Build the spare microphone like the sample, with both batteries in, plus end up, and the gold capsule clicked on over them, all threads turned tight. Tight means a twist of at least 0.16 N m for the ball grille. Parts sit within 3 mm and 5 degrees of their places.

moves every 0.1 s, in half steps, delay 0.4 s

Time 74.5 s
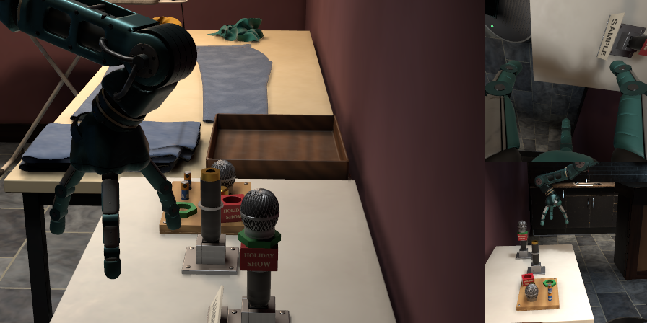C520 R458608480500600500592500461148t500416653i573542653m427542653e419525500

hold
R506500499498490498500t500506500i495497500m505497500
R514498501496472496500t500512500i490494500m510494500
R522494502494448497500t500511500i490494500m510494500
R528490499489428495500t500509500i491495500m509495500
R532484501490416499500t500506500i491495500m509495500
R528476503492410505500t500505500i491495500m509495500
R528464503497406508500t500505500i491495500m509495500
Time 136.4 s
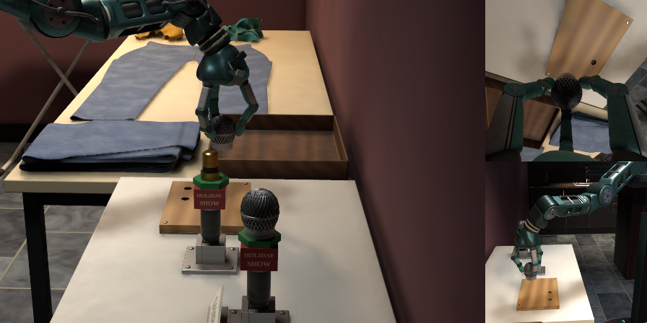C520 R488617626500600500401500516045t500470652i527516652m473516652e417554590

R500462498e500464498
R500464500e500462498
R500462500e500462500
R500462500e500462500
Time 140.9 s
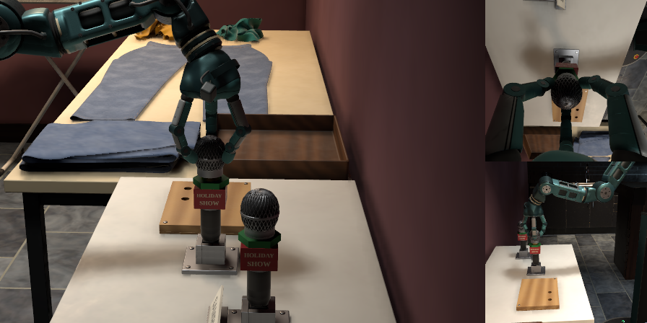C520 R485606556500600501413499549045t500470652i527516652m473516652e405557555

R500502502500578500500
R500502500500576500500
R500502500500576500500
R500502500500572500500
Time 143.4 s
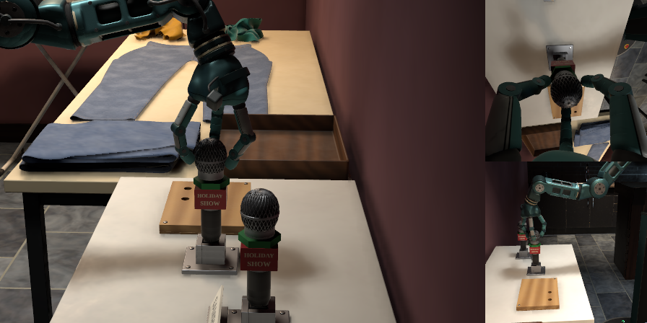C520 R485607556488599506412486546057t500463653i531518652m468519653e411553554

hold
Rt500503500i498499500m503498500
R498500498500502500500t500505500i496498500m505497500
R498500498500510500500t500505500
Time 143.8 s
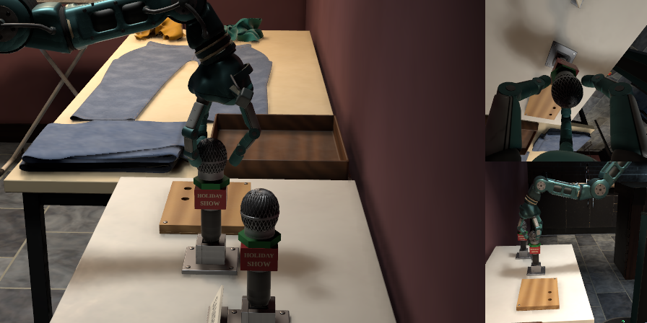C520 R485606556487599502402487511058t500463653i532519652m468519653e410553552

R498500498500538500500t500505500i496498500m505497500
R500502500500566500500t500500499i500500501m505497500
R500502500500590500500t500502499i497499499m503498499
R498502500500604500500t500506498i492496497m507496497
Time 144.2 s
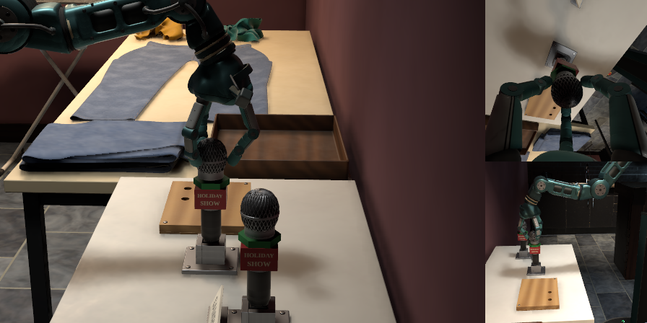C520 R485607556487599502402487512051t500467653i530517652m471517653e410554552

R500500500500608500500t500511497i488493495m510495495
R500500498500610500500i488493496m510494496
R500500500498610500500
R498500500500612500500
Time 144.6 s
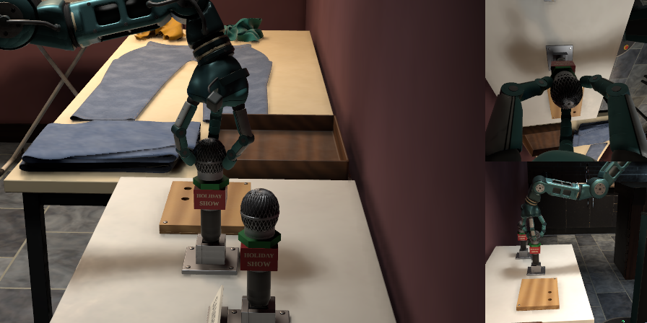C520 R485607556489599509421486560047t500468652i529517653m474515653e411552554

R498500502500612500500i489493496
R498500500500610502500i489493496
R498500500500610502500
R500500502500610500500
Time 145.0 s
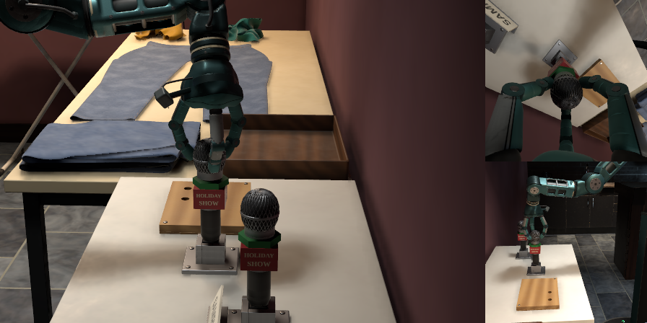C520 R485607556499599513490487599045t500469652i528516652m475515652e417547556

R500500502500610500500
R500500502500610500500
R500500502502610500500
R500500500502610500500i489492496
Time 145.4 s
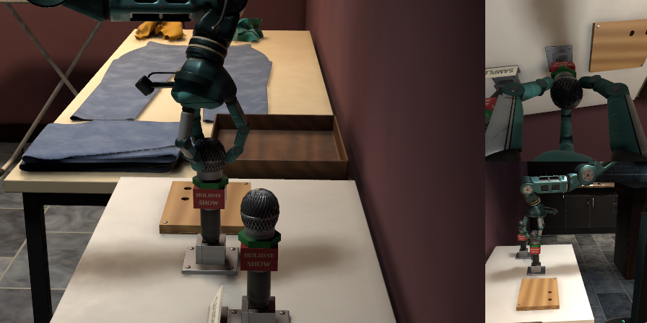C520 R484607556509599510565487575045t500469652i528516652m475515652e425537556

R500500500500612500500i489492496
R500500502500612500500i489492496
R502500502502610500500i490492496
R502500502502610500500i490492496
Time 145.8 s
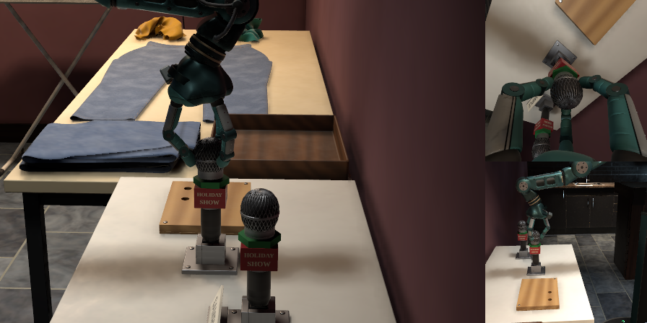C520 R485607556513599500599487504045t500469652i528516652m475515652e431529553

R502500500500610500500i490492496
R500500500500610500500i490492496
R500500500500612498500i490492496
R500500500500612498500i490491496
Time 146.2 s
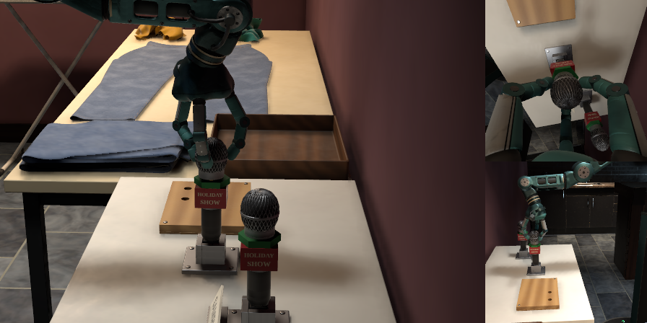C520 R485607556510599491577487438045t500469652i528516652m475515652e428535549

R500500500500610500500i490491496
R502500500500610500500i490491496
R502500500500610498500i490491496
R500500500500608498500i490491496
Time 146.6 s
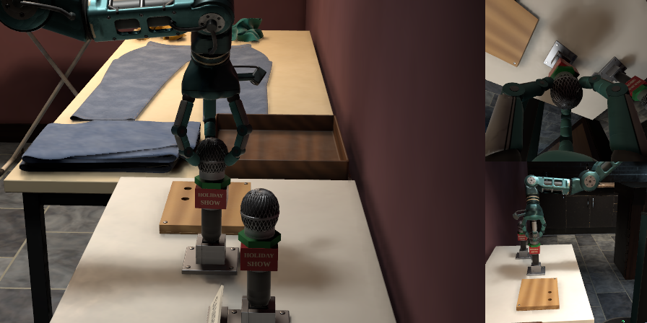C520 R485607556499599486497486401045t500469652i528516652m475515652e420545547

R500500500500598500500i490491496
R500500500500582500500i490491496
R500500500500548500500i490491496
Ri490491496
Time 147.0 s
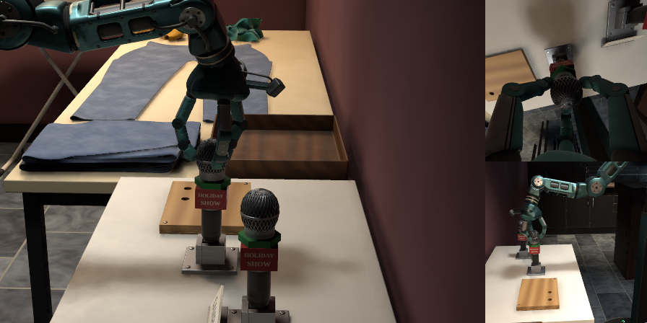C520 R485607556490599491426487434045t500469652i528516652m475515652e412551549

Ri490491496
Ri490491496
Rt500507498i492493497m507495498
R500498500500498500500t500502499i497498499m502498499
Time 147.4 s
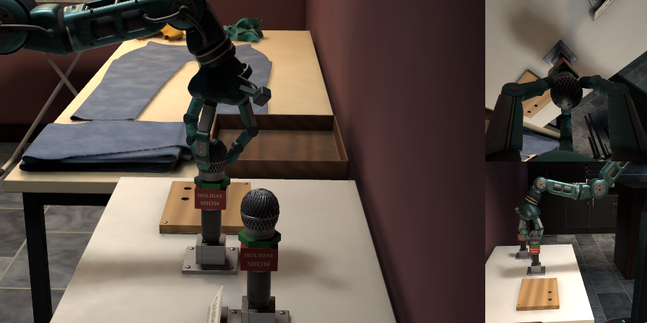C520 R485607556487599497404487477045t500469652i528516652m475515652e410554551

R500498500500490500500t500499500i501500500m499500500
R500498500500464500500t500499500i501501500m499501500
R498498500500434500500t500498500i501501500m499501500
R498498502500410500500t500498500i502501500m498501500
R498500502500396500500t500497500i503502500m497502500
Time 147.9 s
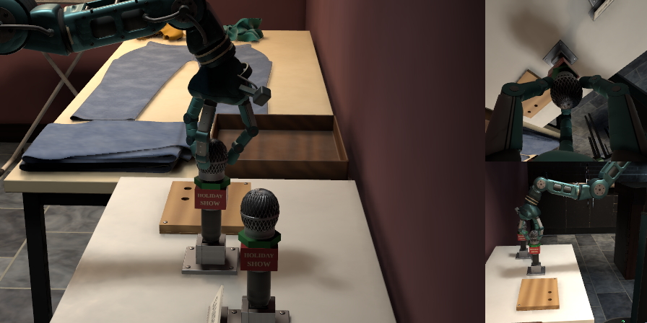C520 R485607556487599497404487475047t500468652i528516652m474515652e410554551

R500500500500390500500
R500500500502390500500t500498500i501500500m497502500
R500500500502390500500
R498500500500390500500m498501500
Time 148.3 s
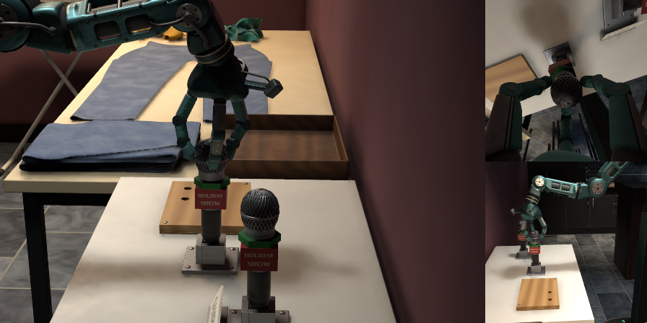C520 R485607556490599490430486430052t500465652i531518652m472516652e411552549

R498500500500390500500
R500500500500390500500
R500500498500390500500
R500498500500390502500
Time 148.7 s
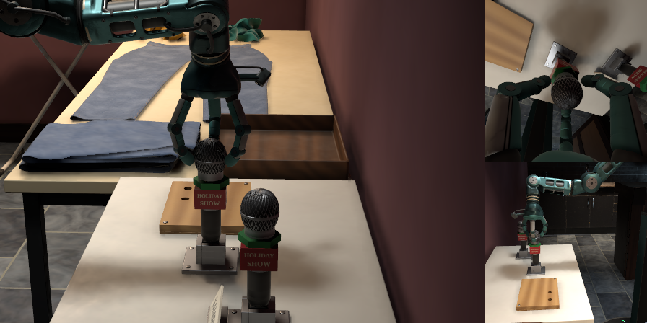C520 R485607556501599487502487401057t500463652i532519652m469518653e418547547

R500498500500390502500
R500498500500388500500
R498500500500388500500
R498500500500390500500
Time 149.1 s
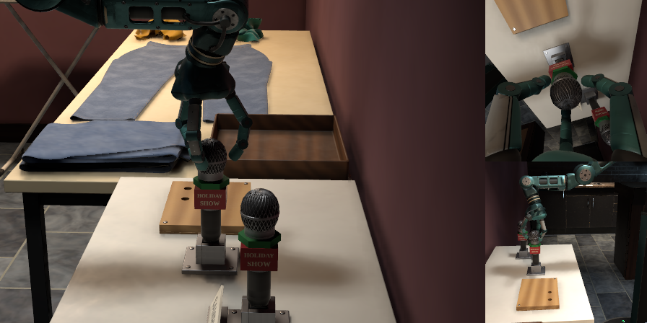C520 R485607556510599491574487434057t500463652i532518652m468519653e426538548

R500498500500390500500
R500500500500390500500
R502500500500390500500
R500500500498390500500
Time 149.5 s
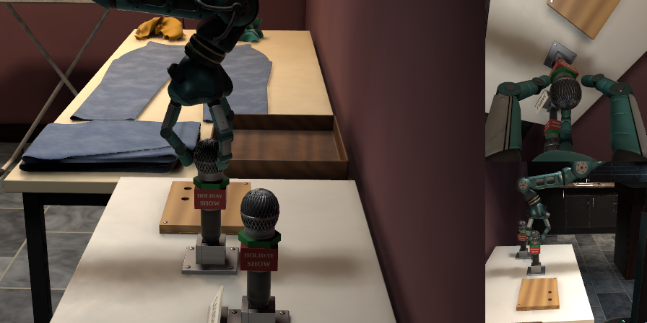C520 R485607556513599501599487509057t500463652i532518652m468519653e431529552

R500500500498390498500
R500502500500390500500
R500500500500390500500
R500500500500390500500
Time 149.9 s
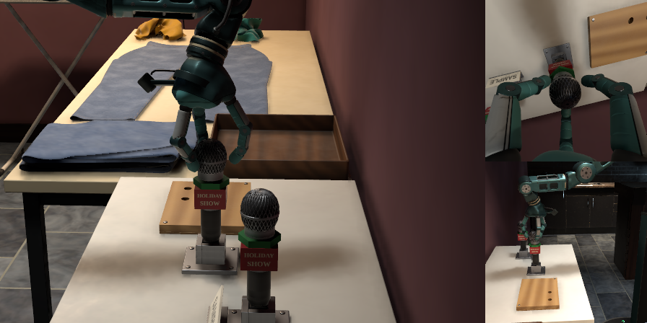C520 R485607556508599511561486578058t500463652i532518652m468519653e427535556

R500500500500390500500
R500500500500390500500
R500500502500390498500
R500502502500392498500
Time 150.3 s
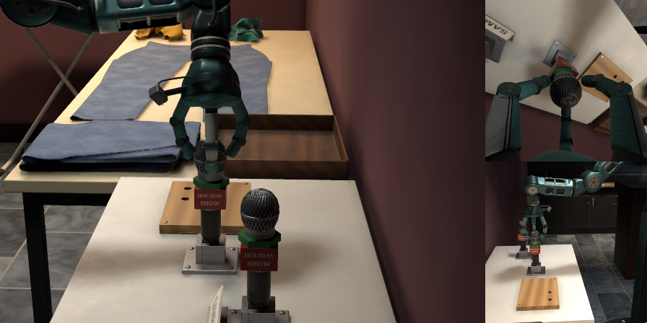C520 R485607556498599513485487598058t500463652i532518652m468519653e419545557

R500500500500402500500
R502500498500420500500
R500500498500452500500
hold
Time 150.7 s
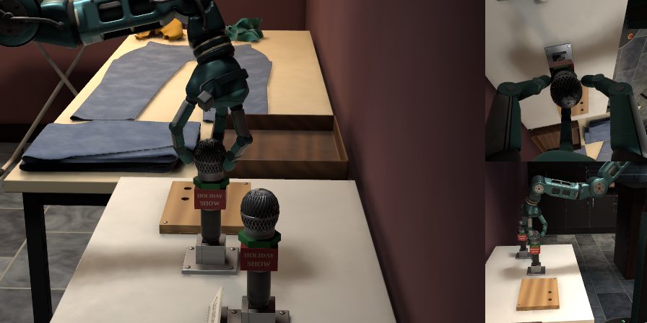C520 R485607556489599508418487556058t500463652i532518652m468519653e412551555

hold
R500500500500500500500
hold
R500500500t500503500i498499500m503499500
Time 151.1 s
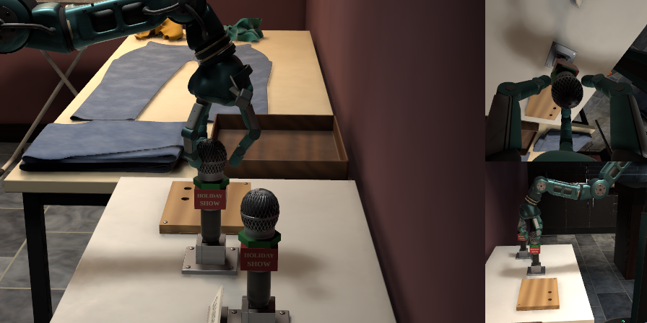C520 R485607556487599501401487511058t500463652i532518652m468519653e410553552

R500500500500504500500t500505500i496498500m504497500
R500500500500512500500i496498500
R498500500500536500500t500505500i496498500m504497500
R498500500500564500500t500505500i496498500m504497500
R498502500500590500500t500499500i501500500m502499500
R498502500500604500500t500503498i495497498m505497498
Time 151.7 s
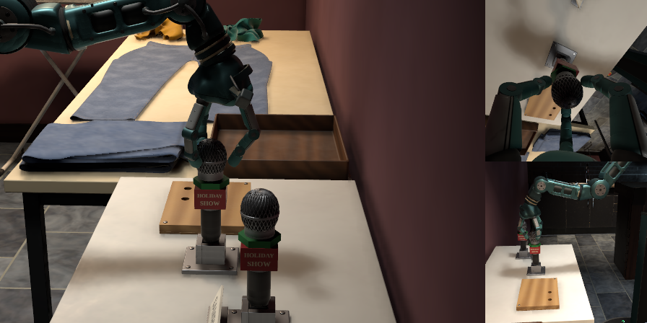C520 R485607556487599502402487512053t500466652i530518652m470517653e410554552

R500502500500610500500t500507497i491495496m509495496
R500500500500610500500t500511497i487493496m511493496
R500498500500610500500
R498498500500610500500
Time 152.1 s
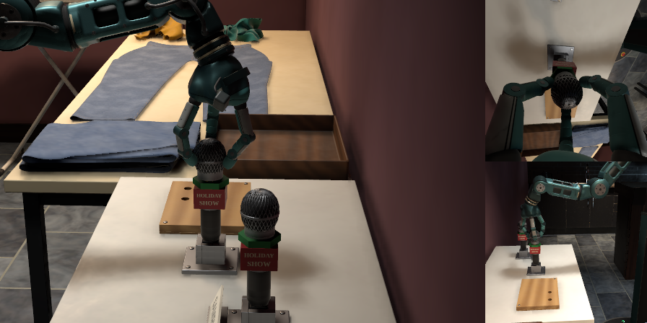C520 R485607556489599507416487552048t500468653i529517653m472516653e411552554

R498500500500612500500
R500500502500612502500i489493496
R500500502500610502500
R500500502500610500500
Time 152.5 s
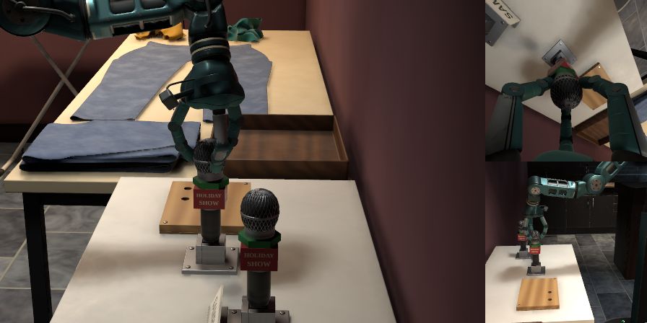C520 R485607556498599513480486597045t500469652i527516652m474515652e417547556

R498500500500610500500
R498500500500610500500
R500500500500610500500
R500500502500612500500
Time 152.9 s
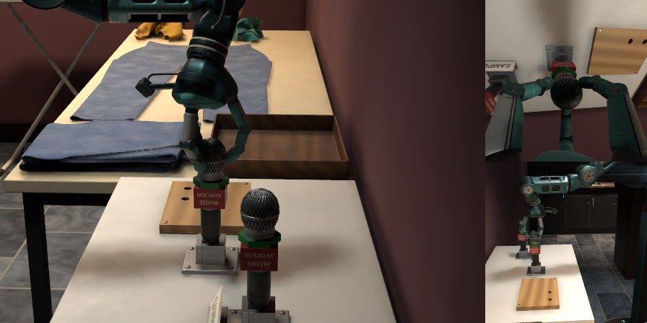C520 R485607556508599511557487581045t500469652i527516652m474515652e426537556

R502500502502612500500
R502500502502610500500
R500500500502610500500
R500500500500610500500i489492496
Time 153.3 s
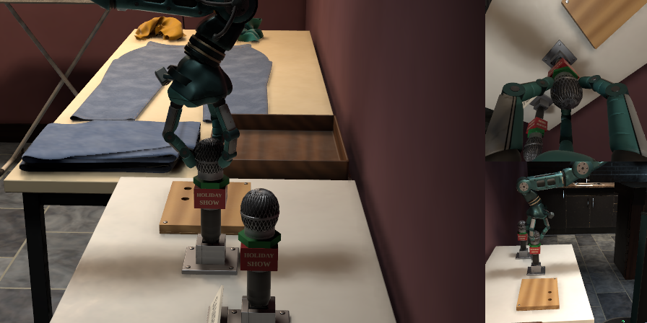C520 R484607556513599501598487514045t500469652i527516652m474515652e431530553

R500500500500610500500i489492496
R502500502502610500500i489492496
R502500502502612500500i489492496
R500500500500612500500i489492496
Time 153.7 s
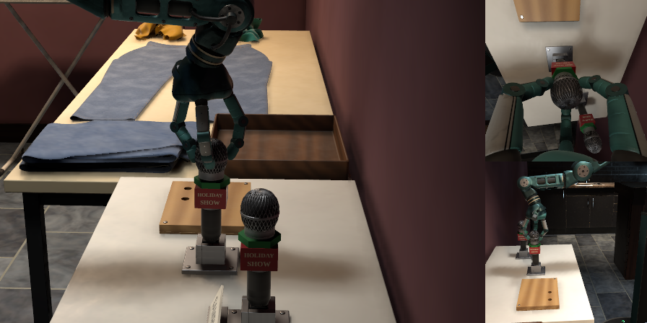C520 R485607556510599491577487438045t500469652i527516652m474515652e428535549

R500500500500610498500i489492496
R500500500500610498500i489492496
R500500500500610500500i490492496
R500500500500608500500i490492496
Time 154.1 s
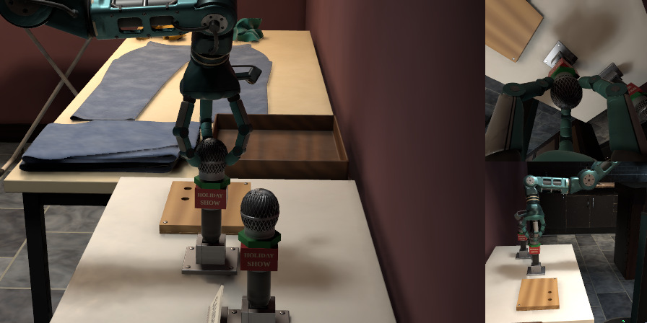C520 R485607556500599487507487401045t500469652i527516652m474515652e420544547

R502500500500598500500i490492496m510493496
R502500500500582498500i490492496m510493496
R500500500500548498500i490491496m510493496
Ri490491496m510493496
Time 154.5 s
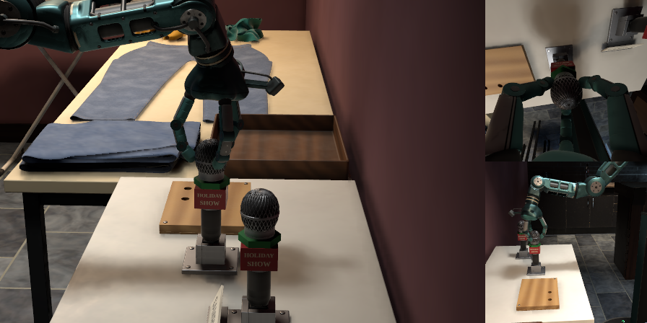C520 R485607556492599489440487421045t500469652i527516652m474515652e412551549

R500500500500502500500i490491496m510493496
Ri490491496m510493496
Rt500507497i492493497m507495497
R500498500500496500500t500502499i497498499m503498499
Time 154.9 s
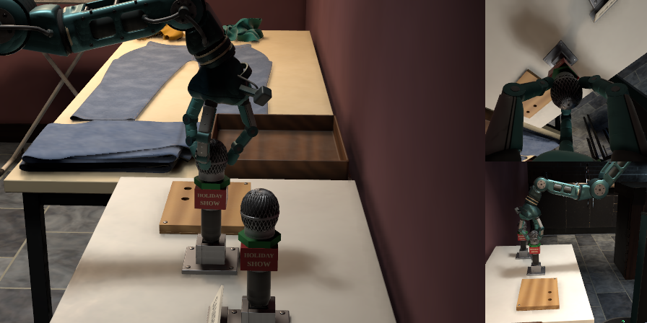C520 R485607556488599497404487476045t500469652i527516652m474515652e409554551

R500498500500490500500t500499500i501500500m499500500
R500498502500464500500t500499500i501501500m499501500
R498500502500434502500t500499500i501501500m498501500
R498500500500410502500t500498500i502501500m498501500
R498500500500396500500t500496500i504502500m496502500
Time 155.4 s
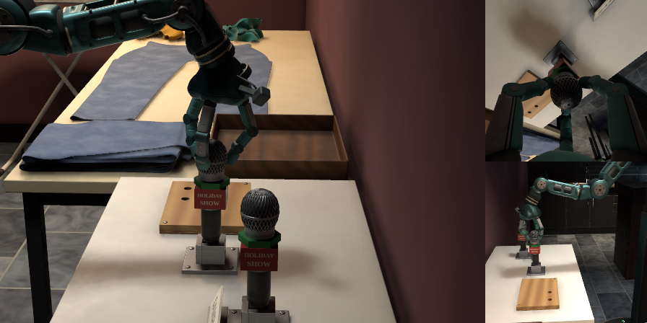C520 R485607556488599497404487476046t500469652i527516652m474515652e409554551

R500500500502390500500
R500500502502390500500i502501500
R500500500500390500500t500499500
R498500500500390500500
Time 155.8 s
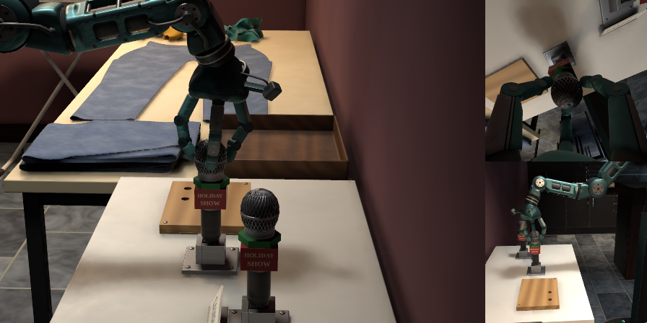C520 R485607556489599491423486438051t500466652i530517652m471517652e411552549

R498500500500390500500
R500500500500390500500m499500500
R500498498500390500500
R500498500500390500500
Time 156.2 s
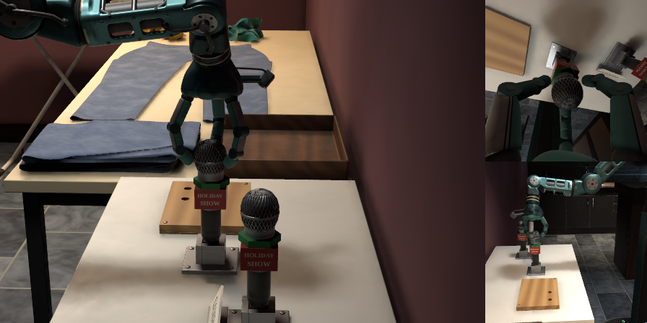C520 R485607556499599486492486401058t500463652i533519652m468518652e418546547

R500500500500390502500
R500500500500390502500
R500498500500390500500
R498498500500390500500
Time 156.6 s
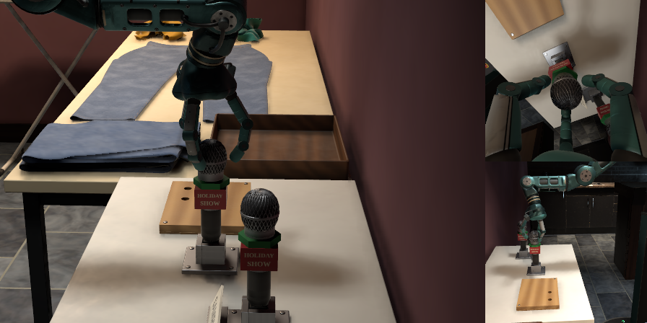C520 R485607556509599490567486427058t500463652i533519652m468519652e426537549

R498500500500388500500
R500500500500388500500
R500500500500390500500
R500500500498390500500
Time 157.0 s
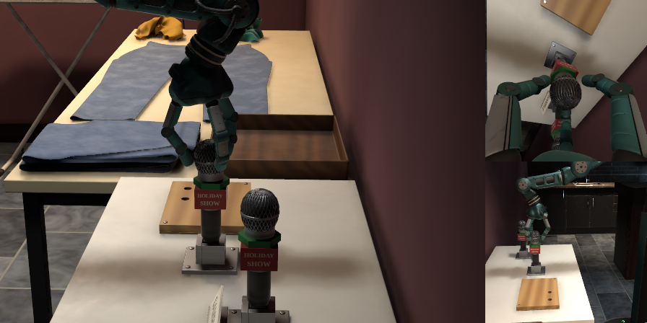C520 R485607556513599498598487489058t500463652i533519652m468519652e431529552

R500500500498390500500
R500500500500390500500
R500500500500390500500
R500500500500388500500
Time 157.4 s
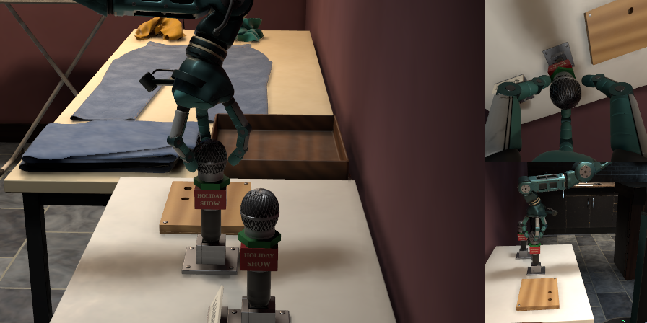C520 R485607556510599509575486564058t500463652i533519652m468519652e427535556

R502500500500390500500
R500502500500390498500
R500502502500390498500
R500500502500392500500
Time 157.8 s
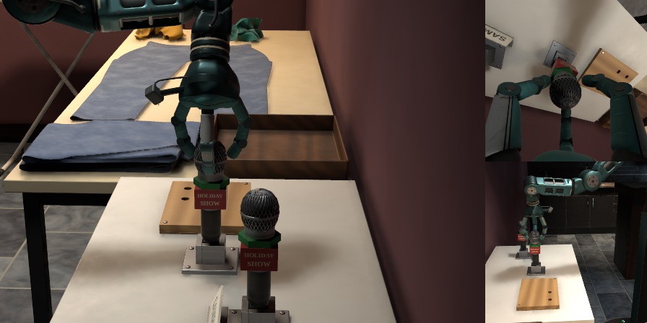C520 R485607556499599513495487599058t500463652i533519652m468519652e419545557

R500500500500404500500
R500500498500420498500
R500500498500452500500
R500500498500482500500
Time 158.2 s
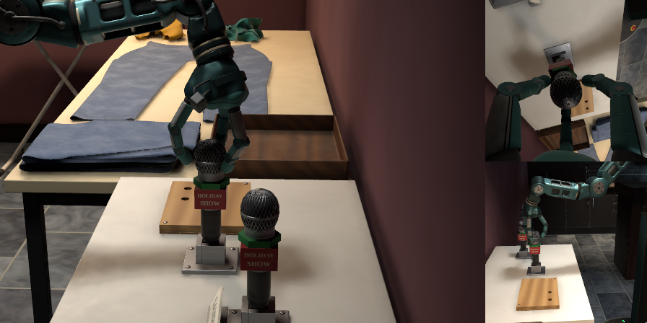C520 R485607556490599509424487563058t500463652i533519652m468519652e412552555

R500500500
hold
R500500500500502500500t500503500i498499500m502499500
R500500500500504500500t500505500i496497500m504498500
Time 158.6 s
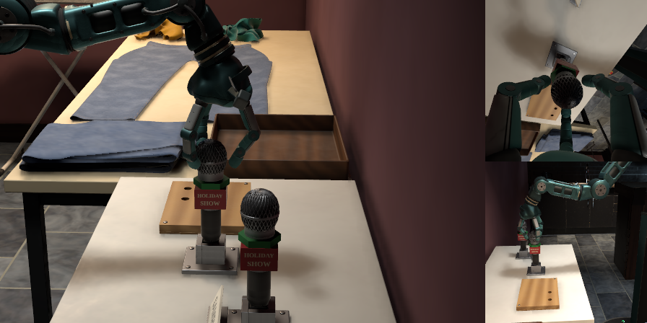C520 R485607556487599501402487512058t500463652i533519652m468519652e409554552

R500498500500512500500t500505500m504498500
R500498500500538500500t500505500i496497500m504498500
R498500500500566500500t500505500i496497500m504498500
R498502498500588502500t500501500i499500500m504498500
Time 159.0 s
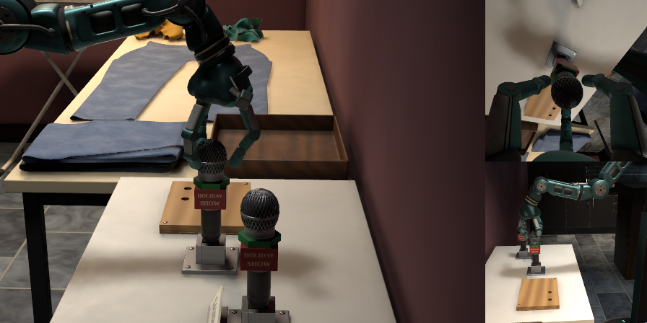C520 R485607556487599501401487511057t500464652i533519652m468518652e409554552

R498502500500602502500t500503499i496497499m504498499
R498502500500610500500t500507498i491495497m508495497
R498502500500612500500t500510496i487492495m512493495
R498502500500610500500
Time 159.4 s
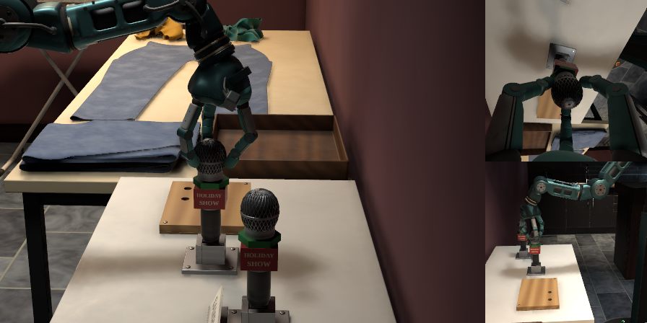C520 R485607556488599504405487530048t500469653i529517653m472516652e410553553

R500500502498610500500m511494496
R500500502498612502500t500509497
R500500502500610500500
R498500500500610500500
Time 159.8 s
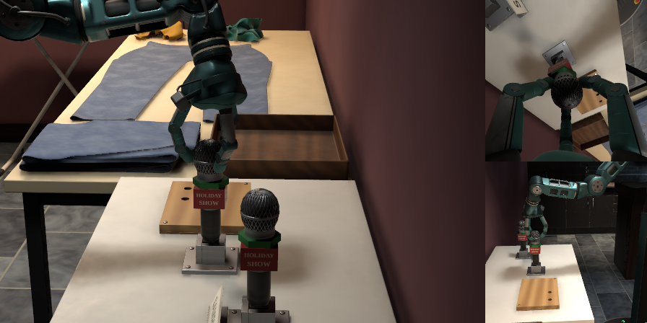C520 R485607556494599512452486587046t500469653i528516653m473516652e415549556

R498500500500610500500
R500500500500612500500
R500500500500610500500
R500500502502610500500
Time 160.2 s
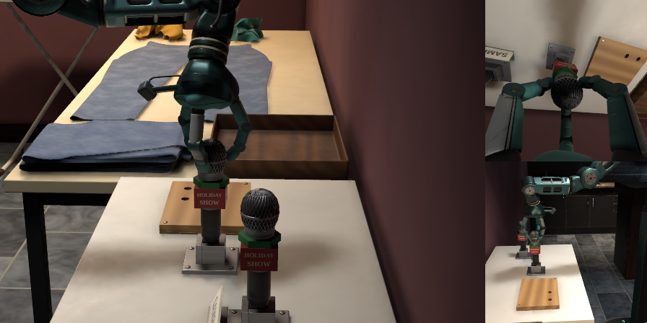C520 R485607556506599512540487591045t500470652i528516652m473515652e423540557

R500500502502610500500
R500500502502612500500
R502500502500612500500
R502500500500610500500
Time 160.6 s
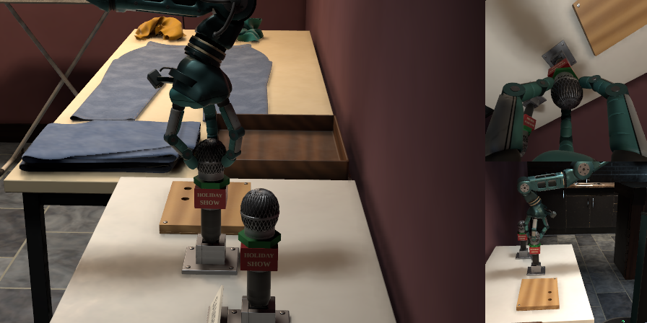C520 R485607556512599505590487542045t500470652i528516652m473515652e430530554

R502500500502610500500
R500500500502612500500
R500500500502610500500
R500500500502610500500
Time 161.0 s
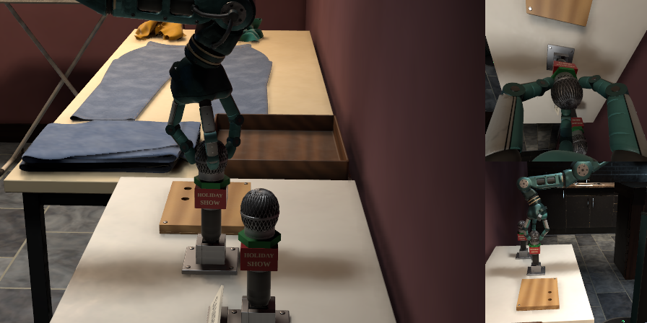C520 R485607556512599493588486454045t500470652i528516652m473515652e429533550

R502502500500610500500
R502502500500610500500
R500500500500610498500
R500500500500610498500
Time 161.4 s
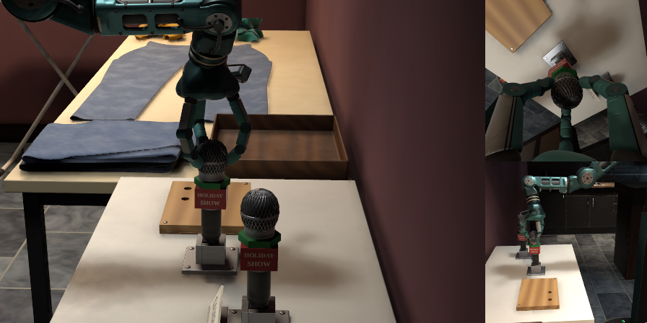C520 R485607556503599487527487405045t500470652i528516652m473515652e422542548

R500502500500610500500
R500500500500598500500
R500500500500580498500i489492495
R502500500500548498500i489492496
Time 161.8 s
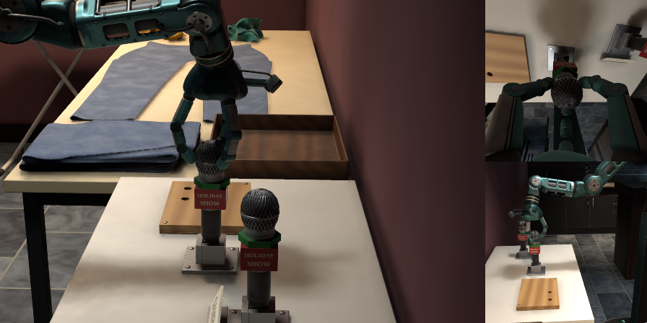C520 R485607556493599489449486415045t500470652i528516652m473515652e414550548

Ri489492496
Ri489492496
R500500500500500500500i489492496
Ri489492496
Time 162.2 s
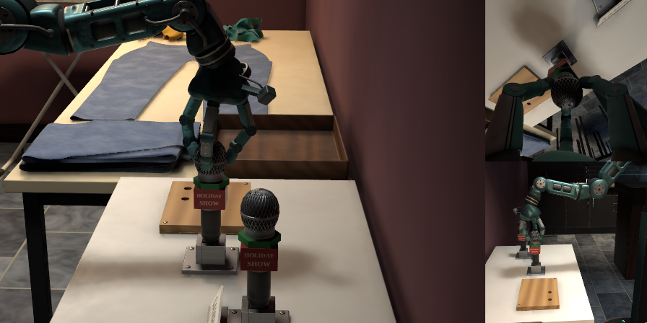C520 R485608556487599496406487469045t500470652i527516652m473515652e410554550

Rt500507498i492494497m508495497
R500500500500496500500t500502499i497498499m503498499
R500500502500490500500t500499500i501500500m499500500
R500500502500466500500t500499500
R498500502500440500500t500498500i501501500m499501500
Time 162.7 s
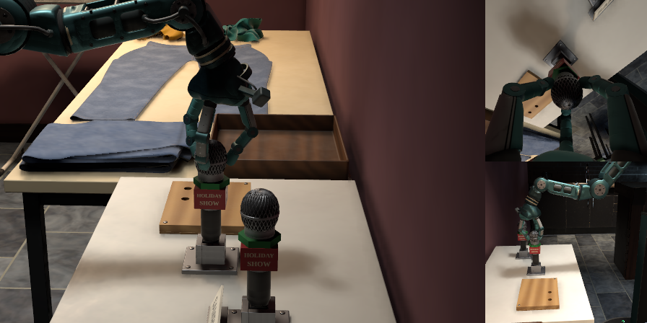C520 R485608556487599497404487477045t500470652i527516652m473515652e409554551

R498500500500418500500t500498500i502501500m498501500
R498500500500404500500t500496500i503502500m497502500
R498500500500400500500i503502500
R500500500500398500500i501501500m498501500
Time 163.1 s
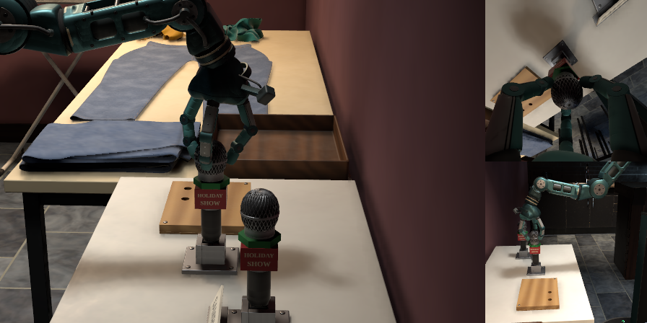C520 R485608556488599495407487466048t500468652i529517652m472516652e410553550

R500500500500398500500t500499500
R500498500500398500500t500499500m499501500
R500500500500400502500
R500500500500400502500
